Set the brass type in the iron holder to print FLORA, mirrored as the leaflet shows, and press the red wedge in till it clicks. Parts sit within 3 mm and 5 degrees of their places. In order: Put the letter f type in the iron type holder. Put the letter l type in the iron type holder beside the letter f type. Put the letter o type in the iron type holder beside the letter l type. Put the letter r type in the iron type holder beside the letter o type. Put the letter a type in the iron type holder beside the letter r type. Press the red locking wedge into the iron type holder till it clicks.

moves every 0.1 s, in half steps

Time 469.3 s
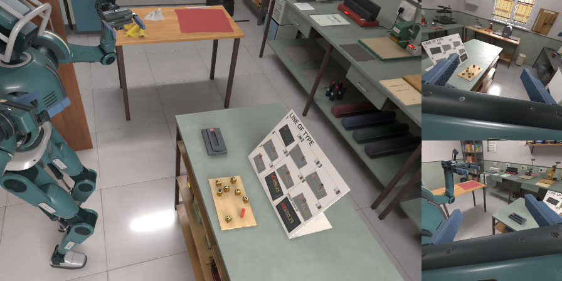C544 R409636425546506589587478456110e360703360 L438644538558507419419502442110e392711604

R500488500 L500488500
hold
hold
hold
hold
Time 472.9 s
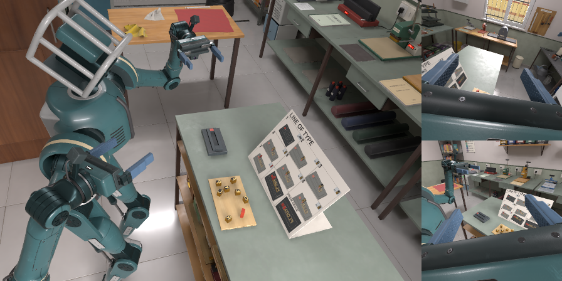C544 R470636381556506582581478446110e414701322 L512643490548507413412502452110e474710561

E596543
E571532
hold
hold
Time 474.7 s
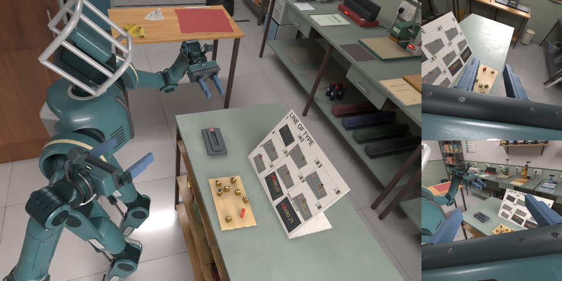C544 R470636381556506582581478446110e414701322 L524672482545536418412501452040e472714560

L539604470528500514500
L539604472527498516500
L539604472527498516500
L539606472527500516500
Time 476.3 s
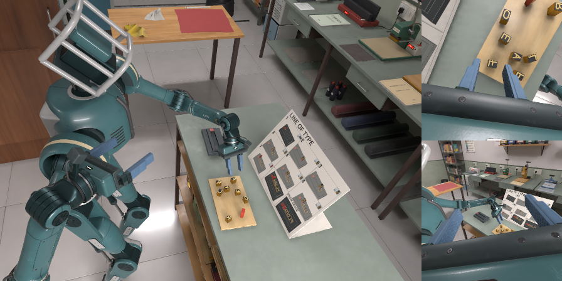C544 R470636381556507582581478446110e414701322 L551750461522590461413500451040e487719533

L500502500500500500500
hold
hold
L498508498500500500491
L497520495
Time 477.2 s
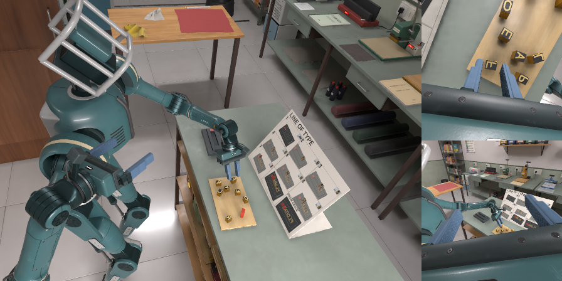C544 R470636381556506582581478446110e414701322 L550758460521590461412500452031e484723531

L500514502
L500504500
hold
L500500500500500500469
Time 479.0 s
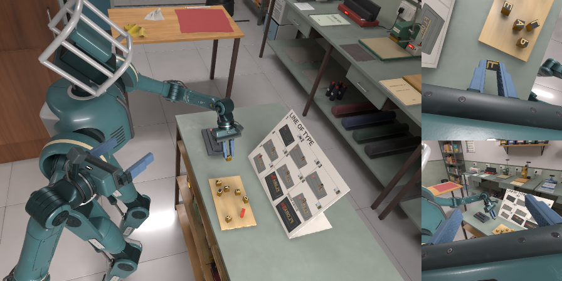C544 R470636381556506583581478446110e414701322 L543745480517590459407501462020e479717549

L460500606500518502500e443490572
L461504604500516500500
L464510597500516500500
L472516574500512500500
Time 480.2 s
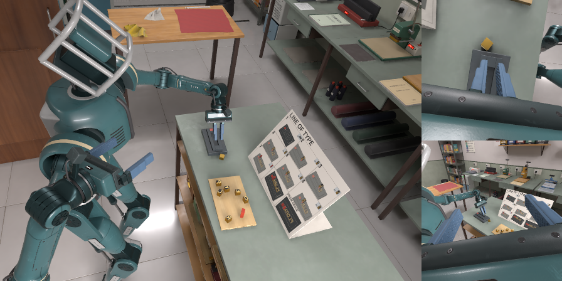C544 R470636381556506582581478446110e414701322 L533747505508590458402500481017e467713564

L518516447520550500500
L519528441523554499500
L515538452519546498500
L511540468513532499500
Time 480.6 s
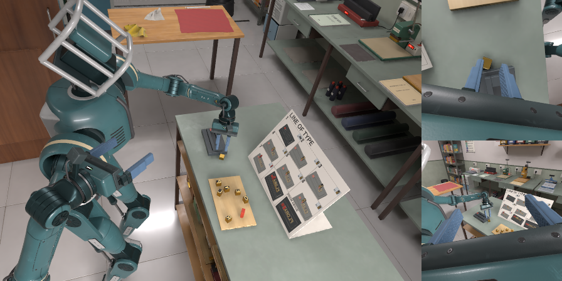C544 R470636381556506582581478446110e414701322 L537753493494596472402500520029e480713551

L506534483506518499500
L502520492
hold
hold
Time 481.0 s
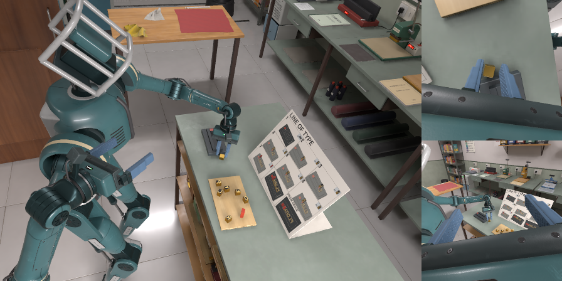C544 R470636381556506582581478446110e414701322 L538757490492597475404500528029e482714548

hold
L502506502
L502516502
L500526502
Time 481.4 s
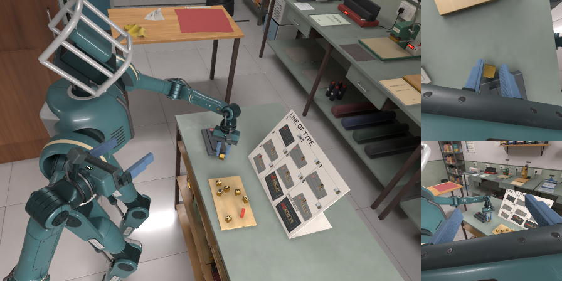C544 R470636381556506582581478446110e414701322 L538760491493597475404500528029e482714548

L500532500
L500528500
L500520500
L500510500
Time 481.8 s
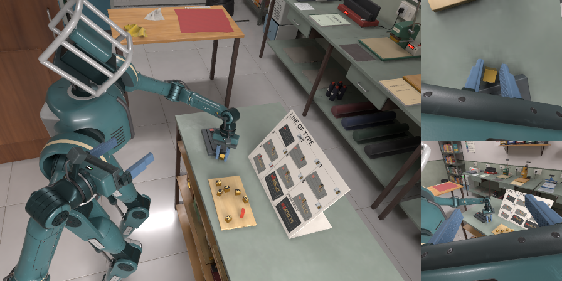C544 R470636381556506582581478446110e414701322 L538765491493597475404500528029e481716547

L500504500
hold
L500500500500500500471
hold
hold
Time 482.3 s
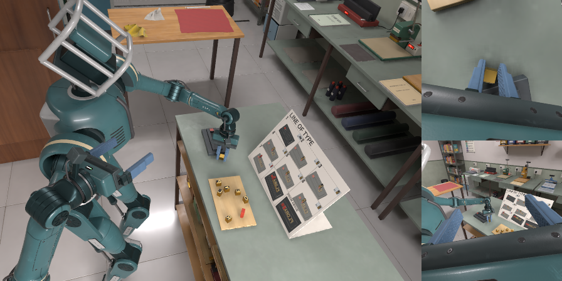C544 R470636381556506582581478446110e414701322 L538765491493597475404500528021e481716547

hold
hold
hold
L500494498
L502486492500496500500
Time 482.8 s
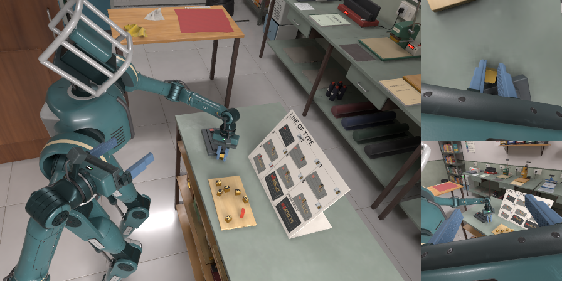C544 R470636381556506582581478446110e414701322 L538764490493597475404500527020e481716547

L508476475500488500500
L514470456500478500500
L519476431500468498500
L523488415500460498500e524512440
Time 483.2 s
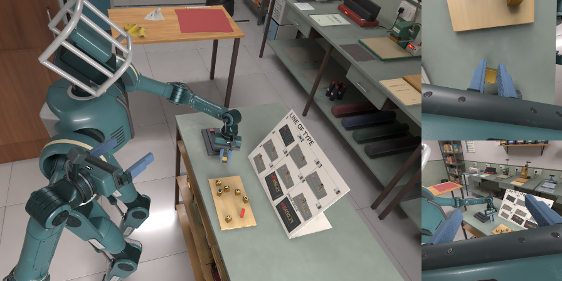C544 R470636381556506582581478446110e414701322 L541759479498597475400500509020e484716542

L524498407500458500500
L524504411500458500500
L519512431500466498500
L513518452500476498500
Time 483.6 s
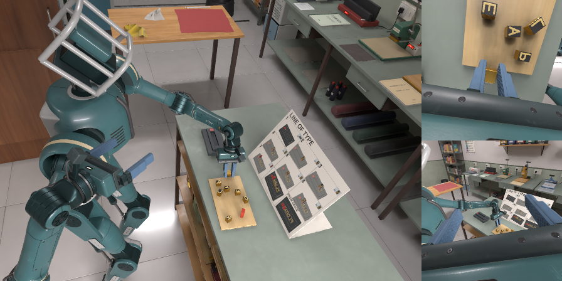C544 R470636381556506582581478446110e414701322 L546761463505597475402500482020e489718528

L507516477498488500500
L504510493
L500504498
hold
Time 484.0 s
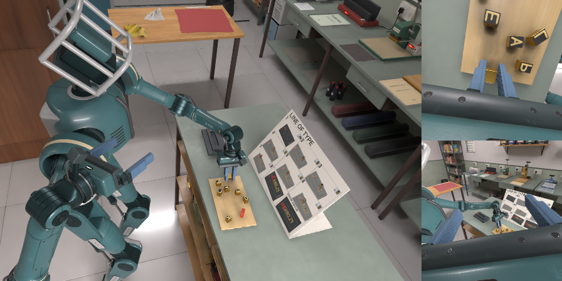C544 R470636381556506582581478446110e414701323 L547763461505597474402500479020e489719526

L500500500
hold
hold
hold
L500500500500498500511
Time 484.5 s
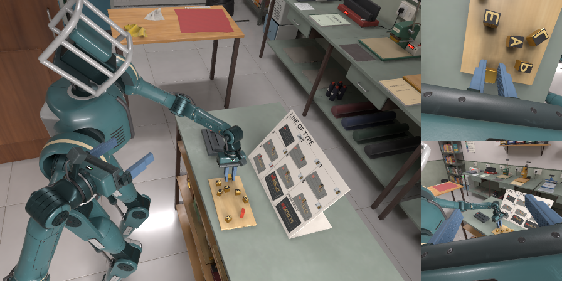C544 R470636381556506582581478446110e414701323 L547763461505597474402500479020e489719526

hold
hold
hold
hold
L500500502494500499500
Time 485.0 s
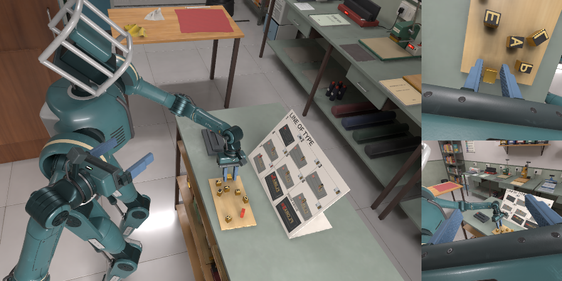C544 R470636381556506582581478446110e414701323 L547763461506596474402500478031e489719526

L499500506486502497500
L497500512471502494500
L496498518457500491500
L496500520449500489500
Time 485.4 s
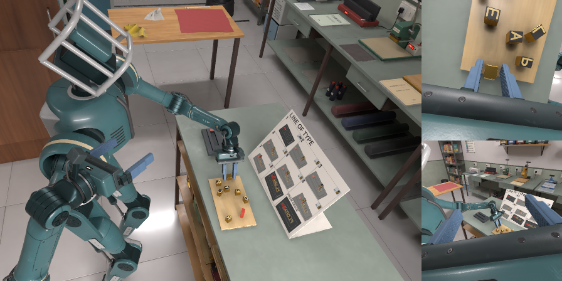C544 R470636381556506582581478446110e414701323 L546762463509589456402500479031e483723533

L496502518445500488500
L497506516445500488500e436544531
L497506512451500489500
L498506508463500492500
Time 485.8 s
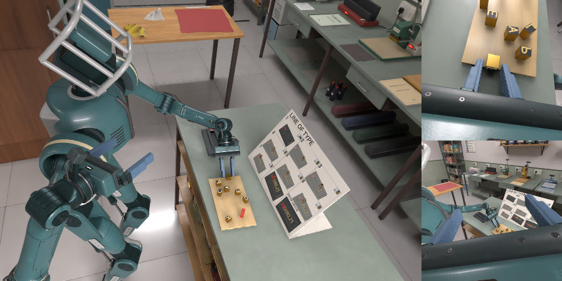C544 R470636381556506582581478446110e414701322 L545763466515569429402500479031e470731541

L500502502477500493500
hold
hold
hold
hold
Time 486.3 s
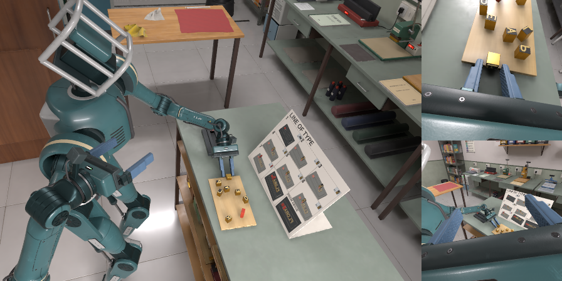C544 R470636381556506582581478446110e414701322 L545763466517558420402501479031e467733541

L500500498500500500469
hold
hold
hold
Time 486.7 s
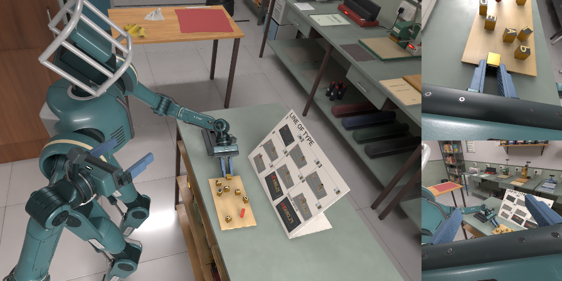C544 R470636381556506582581478446110e414701322 L545763466517557420402500479020e467734541

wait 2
L500494500
L500484502
L498462508508500502500
L496440518518500504500
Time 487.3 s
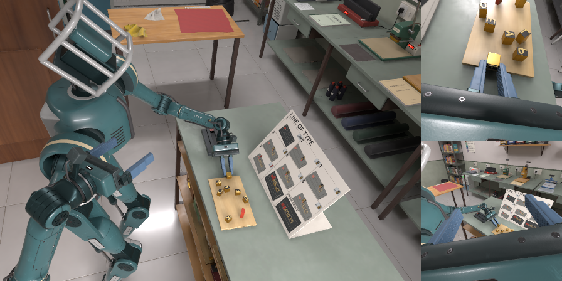C544 R470636381556506582581478446110e414701322 L545760467517559421402500479020e468732542

L490428535535500508500
L483432551552500514500
L480450565568500517500
L478472573576500519500
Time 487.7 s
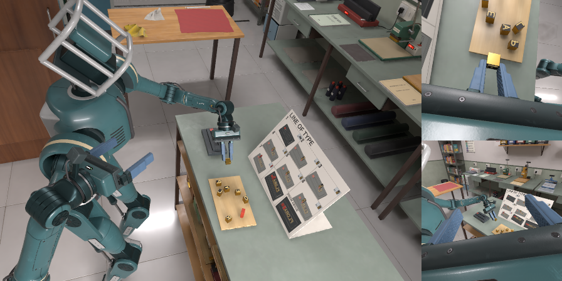C544 R470636381556506582581478446110e414701322 L542747477511584447402500479020e477720549

L477488575578500517500e552444489
L475494574578500517500e549444484
L476498573578500519500e552426487
L477500575578498519500e552410487
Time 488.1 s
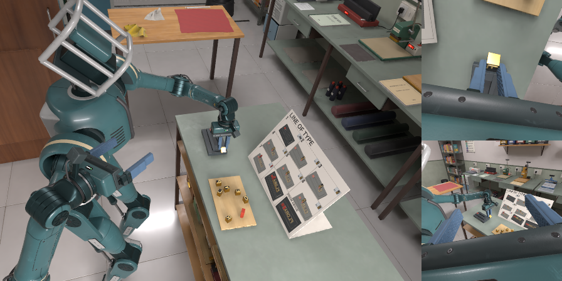C544 R470636381556506582581478446110e414701322 L537745492500600500402500479020e488706547

L477502575576498517500e546418479
L478502571572500516500e537432471
L484510554554500514500e527456471
L489516539539500509500e517472477
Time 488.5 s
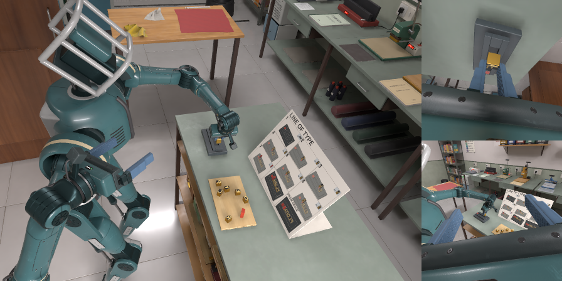C544 R470636381556506582581478446110e414701322 L533747507490587548402500478020e496692542

L493516521521500505500e512486482
L497510505508500502500e506490491
hold
hold
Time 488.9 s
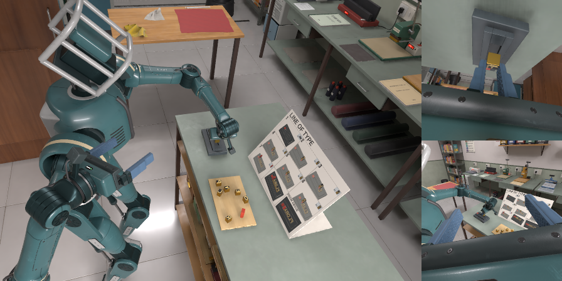C544 R470636381556506582581478446110e414701322 L532749509488582556402500478020e497690539

L500500500
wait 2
L500504500
L500508502e502492498
L500510502e502488500
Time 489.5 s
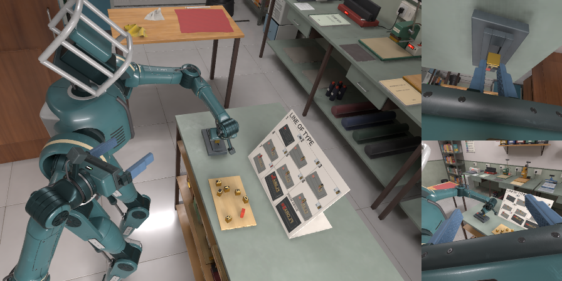C544 R470636381556506582581478446110e414701322 L532750510488582556402500478020e497689539

L500508502e502490500
L500508500e502492498
L500508500e502488498
L500508500e503490497
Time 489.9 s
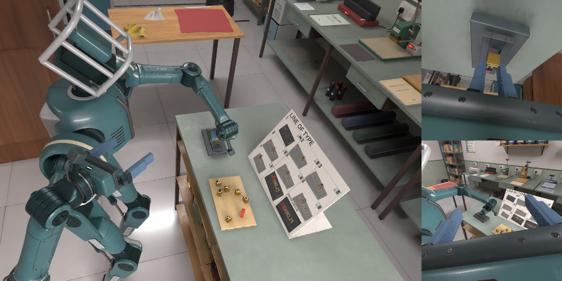C544 R470636381556507582581478446110e414701322 L532752510488582556402500478020e498687539

L500510500e503492497
L500510500e503490497
L500510500e503494495
L500508498e503492495
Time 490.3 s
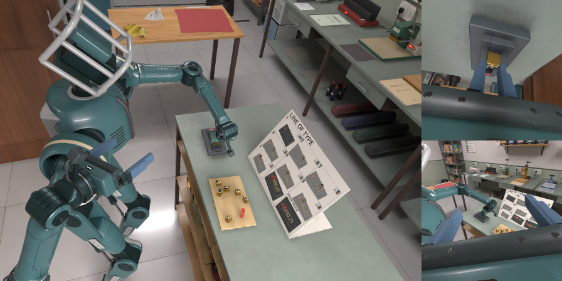C544 R470636381556506582581478446110e414701322 L532754510488582556402500478020e498685538

L500510498e504496493
L503510497e501498496
L501508496
L501506494
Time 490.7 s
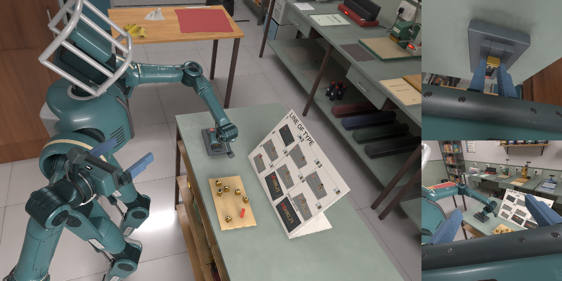C544 R470636381556506582581478446110e414701322 L532756510487582556402500478020e499685537

L501504494
hold
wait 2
L500500500500500500500
hold
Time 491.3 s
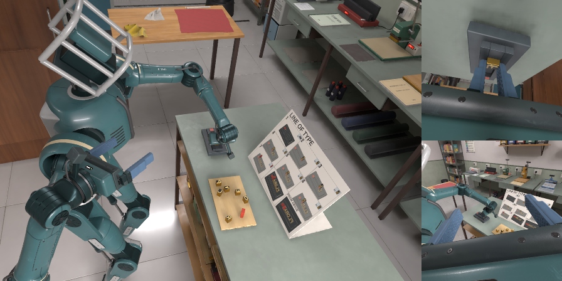C544 R470636381556506582581478446110e414701322 L532757510487581557402500478020e499685536

hold
hold
L500500498500500500511
hold
hold
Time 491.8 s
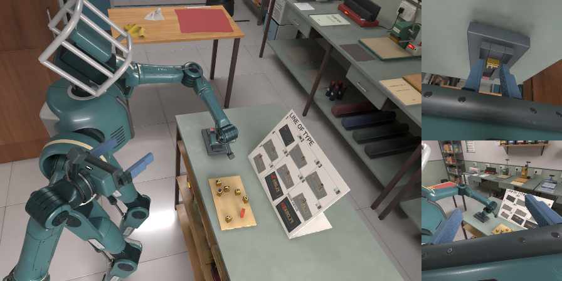C544 R470636381556506582581478446110e414701322 L532757509487581557402500478031e499686536

hold
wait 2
L500492498
L502484492498500498500e502480500
L501472484493498496500e504464501
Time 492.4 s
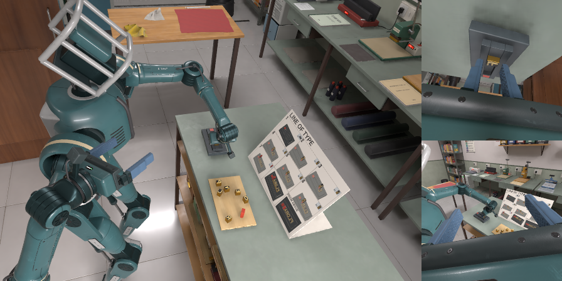C544 R470636381556507582581478446110e414701322 L532754508488582556402501478031e499684536

L502464472486492497500
L504468446475480492500
L503480421464470488500
L505492401456464484500
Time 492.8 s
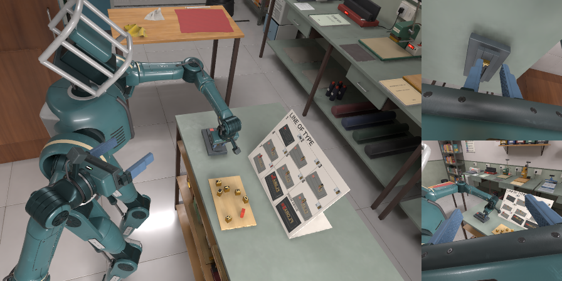C544 R470636381556506582581478446110e414701322 L533749495486592536407501462031e500680536

L506498391453462480500
L506502387453460473500
L506500387453458469500e495532505
L508500389458460466500e496530501
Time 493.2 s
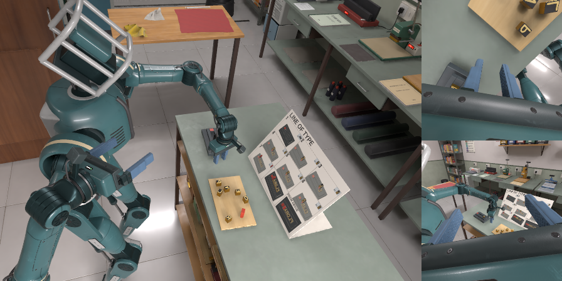C544 R470636381556506582581478446110e414701322 L534748472500600501423501437031e499684537

L508502389461460465500
L506504387463460461500
L505506395466462460500
L504510415474472468500
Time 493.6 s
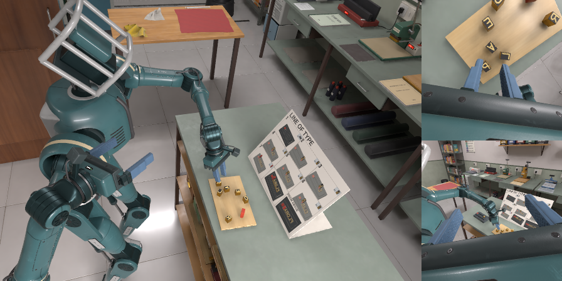C544 R470636381556506582581478446110e414701322 L535749450529594481443500418031e499690533

L503516441483480476500
L503516468491488486500
L501510488
hold
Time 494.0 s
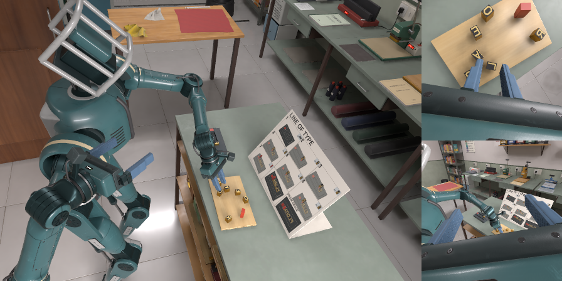C544 R470636381556506582581478446110e414701322 L536752444538590478449500414031e500694529

hold
hold
L498504500500502500497
L496510499
L495520497
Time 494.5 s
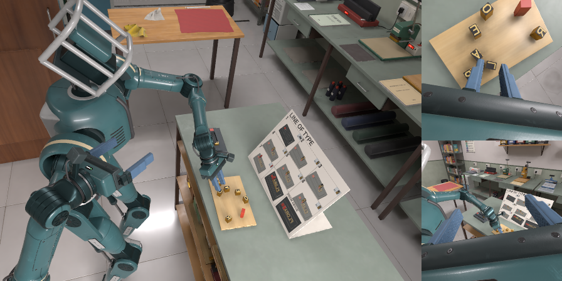C544 R470636381556506582581478446110e414701322 L535753444538590477449500414028e500695529

L495526497
L497532497
L498530500
L500522500
